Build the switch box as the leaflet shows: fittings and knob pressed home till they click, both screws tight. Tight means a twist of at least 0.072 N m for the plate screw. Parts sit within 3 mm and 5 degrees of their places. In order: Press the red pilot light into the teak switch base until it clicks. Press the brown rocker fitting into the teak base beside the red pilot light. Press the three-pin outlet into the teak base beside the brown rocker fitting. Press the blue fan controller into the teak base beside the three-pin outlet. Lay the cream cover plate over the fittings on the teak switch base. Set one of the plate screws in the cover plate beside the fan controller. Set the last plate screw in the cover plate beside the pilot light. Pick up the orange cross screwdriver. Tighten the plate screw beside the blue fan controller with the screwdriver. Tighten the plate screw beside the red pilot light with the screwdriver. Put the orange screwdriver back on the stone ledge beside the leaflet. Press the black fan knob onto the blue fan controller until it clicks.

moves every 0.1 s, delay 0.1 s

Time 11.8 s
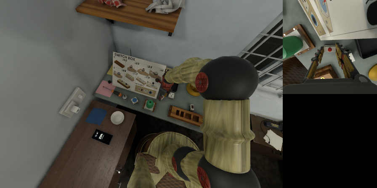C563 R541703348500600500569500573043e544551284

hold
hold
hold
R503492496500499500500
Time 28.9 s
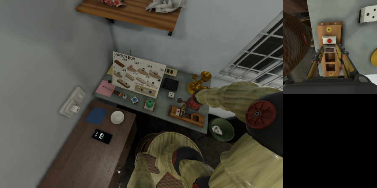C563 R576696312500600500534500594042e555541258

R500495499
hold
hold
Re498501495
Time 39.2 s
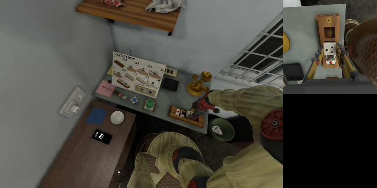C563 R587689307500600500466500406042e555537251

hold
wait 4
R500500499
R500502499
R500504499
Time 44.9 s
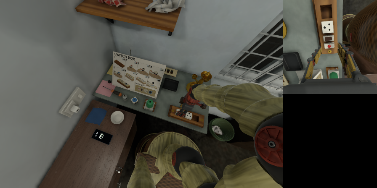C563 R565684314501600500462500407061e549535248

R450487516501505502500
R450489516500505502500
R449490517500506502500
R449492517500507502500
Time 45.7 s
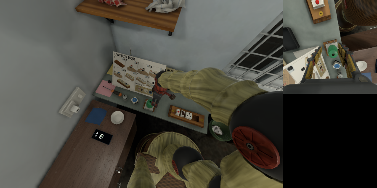C563 R522677328501600501446501416061e542535255

R450509516501514502500
R451514515501516501500
R453517514500518501500
R457519512500518502500
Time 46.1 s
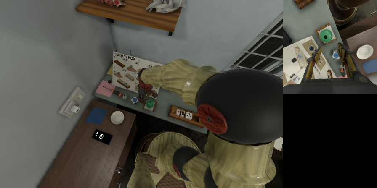C563 R501681335501600500430501429061e533539267

R463518511501516502500
R474513507501512502500
R483508504501508501500
R492504501501505501500
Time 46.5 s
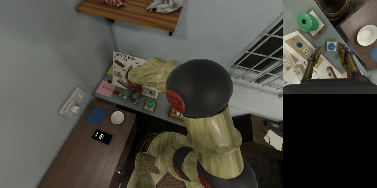C563 R486688340501600500416501446061e524545276

hold
R501499499500500501500
hold
hold
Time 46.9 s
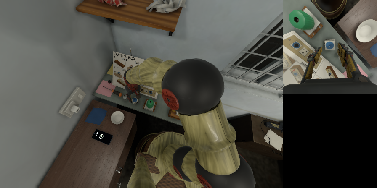C563 R484690341500600501413500450061e522546277

hold
hold
hold
R501504499
R501511499
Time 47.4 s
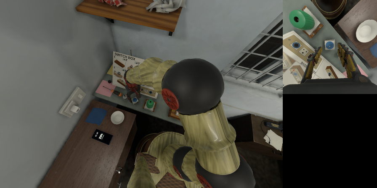C563 R484690341500600501413500450061e522546277

R501517499
R500518499
R500517499
R500515499
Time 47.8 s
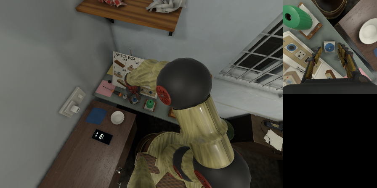C563 R484698341500600500413500450061e520549281

R501510499
R501504499
R501500499
hold
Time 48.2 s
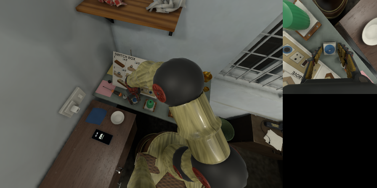C563 R484702341500600500413500450061e519551284

R500498499500500500460
R500498499500500500460
R501498499500500500460
hold
R501499499500500500460
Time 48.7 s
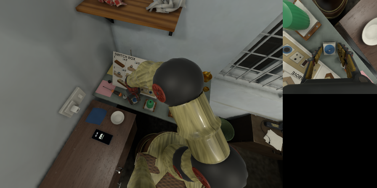C563 R484702341500600500413500450058e519552284

R500499499500500500460
R500498499500500500460
R500498499500500500490
R501498499501500500490
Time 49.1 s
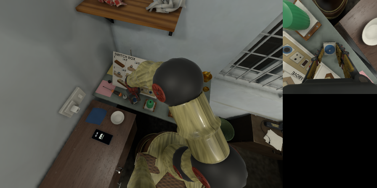C563 R484702341500600500413500450043e518552284

R501498498501500500490
Re502508498
hold
hold
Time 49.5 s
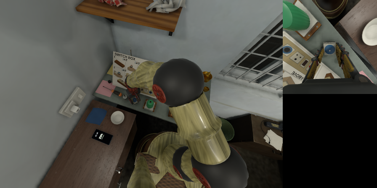C563 R484702341500600501413501450043e519552283

R501499500500500501500
hold
hold
R500499499
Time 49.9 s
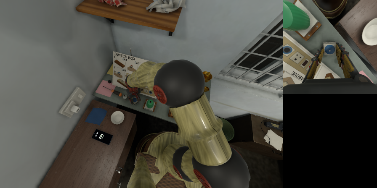C563 R484702341500600500413500450042e519552283

hold
hold
R501492498500505500500
R503485498500511500500
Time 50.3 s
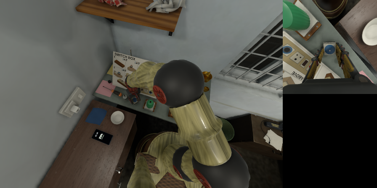C563 R484702341500600500413500450042e519552283

R505477498500518500500
R508473497500525500500
R510471497500532500500
R511471496500535500500
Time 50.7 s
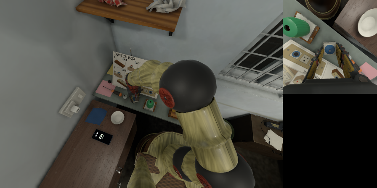C563 R485694340500600501404500473042e522548278

R512471496500536500500
R514472496500536500500
R517473495500537500500
R519474493500537500500
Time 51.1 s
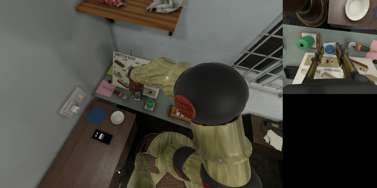C563 R490682339500600501403500526042e528542271

R523476492500536500500
R527478490500536500500
R533481488500536500500
R539483486500536500500
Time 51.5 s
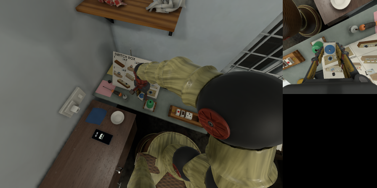C563 R500673336499600501431499572042e535537262

R544487484500534500500
R548490482500531499500
R550494481499528499500
R551497481499525499500
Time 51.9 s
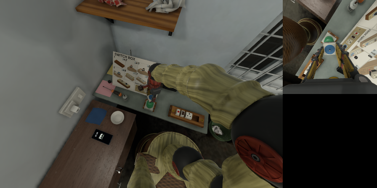C563 R517667330499600501474499597042e543534251

R552500481500520499500
R552502481500517499500
R552505481500514499500
R552507482499512498500
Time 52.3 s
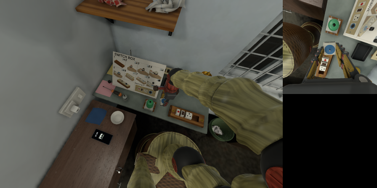C563 R539667323498600501506499600042e547533241

R552508482499510498500
R552509482500508498500
R551512482500507499500
R551513482500505499500
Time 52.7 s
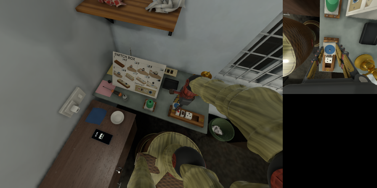C563 R560671315498600501522500598042e547533238

R551515482499504498500
R550516483499504498500
R547517484499503498500
R543517485500502498500
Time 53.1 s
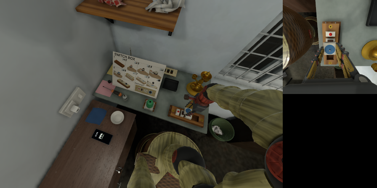C563 R581678309498600501530500595042e550534243

R536516487500501499500
R529514489500501499500
R521513493
R513512495
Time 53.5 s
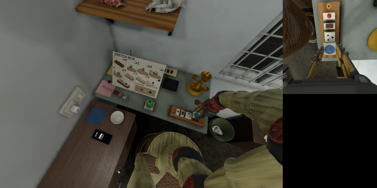C563 R596685303498600501534500594042e556536249

R505509497500500499500
R502505499500500499500
hold
hold
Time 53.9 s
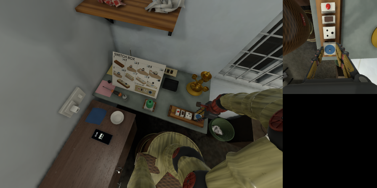C563 R600689302500600501534500594042e559538252

hold
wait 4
R500501500
R500504500499500500500
R500505500
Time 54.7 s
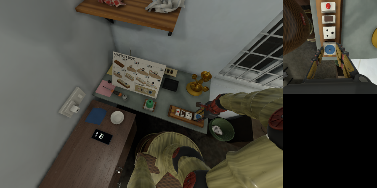C563 R600690302500600500534500594042e560538253

R500504500
R500504499
R499504498
R499504499
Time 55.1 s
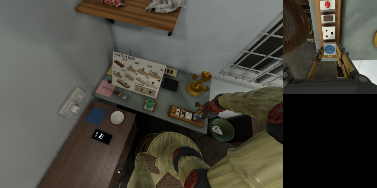C563 R600692303500600499534501594042e561539255

R500503499
R500501499
hold
hold
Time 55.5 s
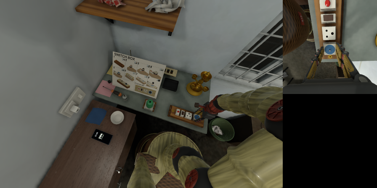C563 R600694302500600499534501594042e562540256

hold
hold
R500502500
R500506500
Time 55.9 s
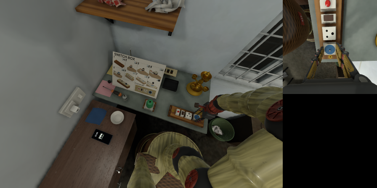C563 R600694302500600499534501594042e562540256

R500507499
R500506499
R500509499
R499512499
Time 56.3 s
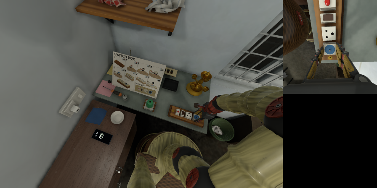C563 R600696303500600500534501594042e564541258

R499515499
R499516499
hold
R499516499
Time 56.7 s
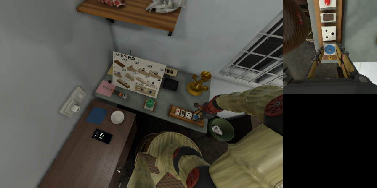C563 R601696304500600499534501594042e565541260

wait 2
R499511499
R499506499
R499502499
R500499499
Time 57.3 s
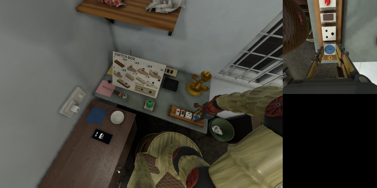C563 R600696303500600499534501594042e564541258

R500496499
R500495499
hold
hold
